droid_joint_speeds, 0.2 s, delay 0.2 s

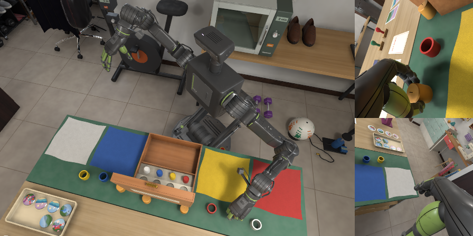R joints 146 41 -96 84 -76 98 -137, 440 -215 1170, 0 0 -100, 100 0 0, 96, tips 15 -12 123, 21 106 124, 4 106 125, -13 107 122, -28 104 102. L joints 136 115 -117 110 71 -72 -13, 343 576 799, 2 25 -97, -100 9 1, 33, tips 15 -22 124, 24 -69 125, 7 -70 125, -10 -40 60, -21 -40 55. Torso joints 229. Base. Camera 669 536 1864, -33 -43 -84, -81 59 1

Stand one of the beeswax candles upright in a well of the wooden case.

[0.00, -0.01, 0.00, -0.02, 0.00, 0.01, -0.01, 0.00, 0.000, 0.000, 0.000, 0.000, 0.000, 0.000, 0.000, 0.000, 0.000, 0.000, 0.000, 0.000, 0.000, 0.000, 0.000, 0.15, -0.11, 0.15, 0.03, 0.07, -0.31, 0.06, 0.81, 0.000, 0.000, 0.000, 0.000, 0.000, 0.000, 0.000, 0.000, 0.000, 0.000, -0.004, -0.008, -0.002, -0.004, -0.006, -0.006, 0.000, 0.000, 0.00]
